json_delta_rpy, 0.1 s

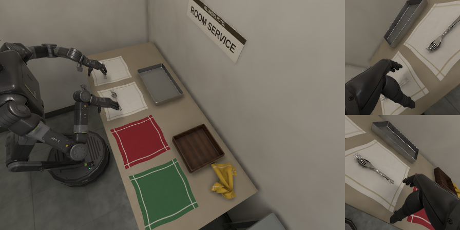R 399 -118 892, 0 0 -100, 100 -1 0, 96, tips 15 -12 123, 21 106 124, 4 106 125, -13 107 122, -28 104 102. L 414 222 905, -4 17 -98, -99 15 6, 96, tips 15 12 123, 21 -104 125, 4 -106 125, -13 -106 121, -28 -105 102. Base. Camera 403 -901 1875, 31 47 -82, 89 -45 8

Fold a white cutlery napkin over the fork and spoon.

{"left": {"position": {"x": -2.2, "y": -16.9, "z": -2.8}, "rotation": {"roll": -0.9, "pitch": -0.5, "yaw": 1.0}}}
